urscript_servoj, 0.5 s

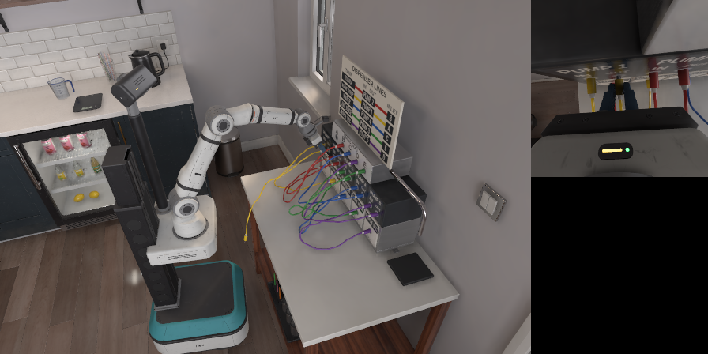R joints -17 26 84 -7 40 13, 718 186 974, 50 8 -86, 15 -99 0, 15. Torso joints 347. Base. Camera 334 -1244 1997, 6 78 -63, 99 -12 -6
servoj([-0.2990, 0.4602, 1.4642, -0.1152, 0.6931, 0.2189])
rq_move(221)
set_torso([0.347])
set_base([0.000, 0.000, 0.0000])

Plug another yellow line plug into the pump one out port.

servoj([-0.2951, 0.4958, 1.4101, -0.1084, 0.7097, 0.2087])
rq_move(255)
